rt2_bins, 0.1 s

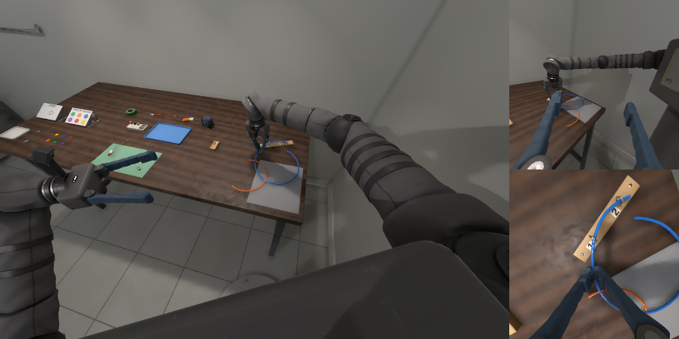R 673 -182 837, 4 -12 -99, -74 -67 5, 0. L 406 180 1083, 5 -100 -7, -100 -6 1, 124. Camera 94 -18 1421, 61 -15 -78, -23 -97 0

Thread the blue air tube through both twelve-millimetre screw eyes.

0 131 125 128 130 127 118 255 128 128 128 128 128 128 0
